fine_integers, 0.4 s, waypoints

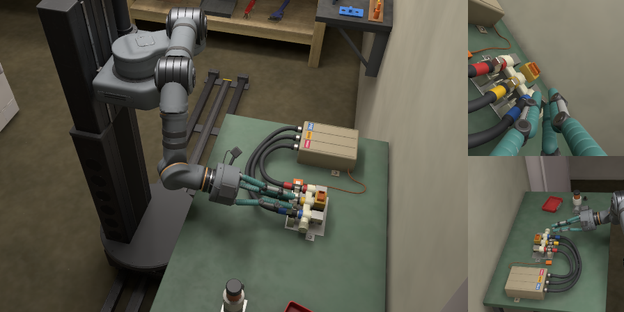R 573 -293 105, 97 12 -21, 19 16 97, 14. Camera 599 -1027 1035, -16 66 -73, 97 24 2
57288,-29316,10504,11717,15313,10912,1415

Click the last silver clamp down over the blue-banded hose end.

58040,-28594,10028,12780,13058,11572,716
